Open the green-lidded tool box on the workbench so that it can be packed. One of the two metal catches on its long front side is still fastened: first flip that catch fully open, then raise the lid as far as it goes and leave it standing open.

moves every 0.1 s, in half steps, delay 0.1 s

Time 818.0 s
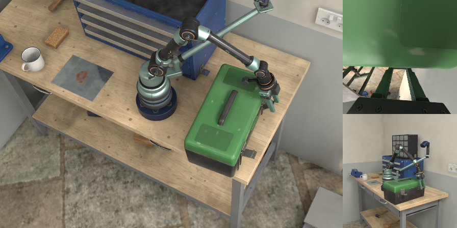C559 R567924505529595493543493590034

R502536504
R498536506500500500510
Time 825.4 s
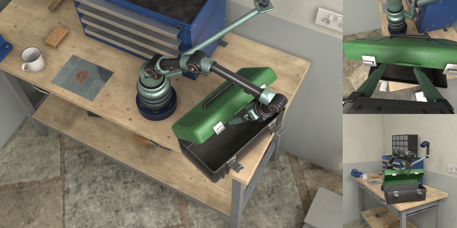C559 R526883475454582534574514566079

R468462541466556525500
R474468538464558523500
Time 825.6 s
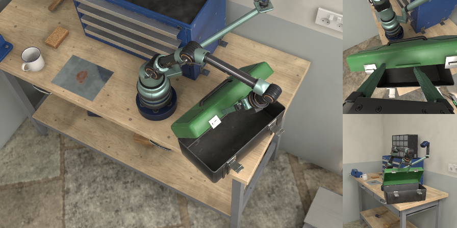C559 R522878480454582533583527549079

R476472537462558520500
R479478537461558517500
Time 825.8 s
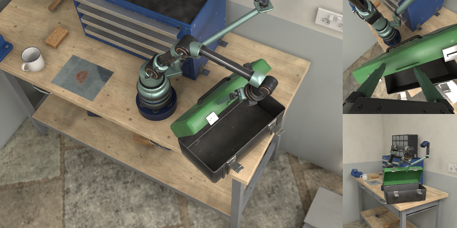C559 R519875485454583531588539526079

R481482538460558516500
R481486541459560513500
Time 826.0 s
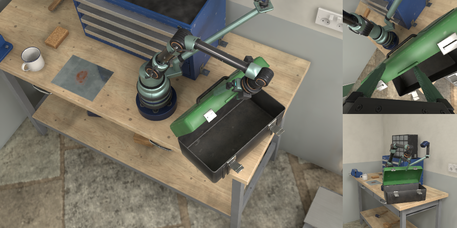C559 R516872490455585528588548495079

R479492544460558508500
R473502549460558501500
